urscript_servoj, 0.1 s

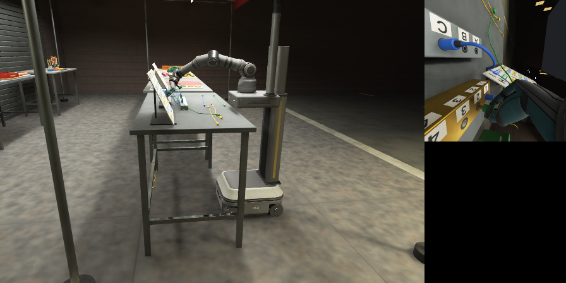R joints -6 68 -45 66 -78 -86 7, 636 -20 911, 64 21 -74, -24 97 6, 2, tips 14 29 104, 14 50 106, 6 38 53. Torso joints 576. Base. Camera 621 1943 1203, -15 -94 -31, -99 15 2
servoj([-0.1107, 1.1946, -0.7821, 1.1452, -1.3688, -1.4973, 0.1249])
rq_move(247)
set_thumb([0.014, 0.029, 0.104])
set_index([0.014, 0.050, 0.106])
set_middle([0.006, 0.038, 0.053])
set_torso([0.576])
set_base([0.000, 0.000, 0.0000])

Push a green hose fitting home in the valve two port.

servoj([-0.1083, 1.2027, -0.7782, 1.1401, -1.3660, -1.4938, 0.1218])
rq_move(255)
set_thumb([0.015, 0.038, 0.102])
set_index([0.015, 0.040, 0.102])
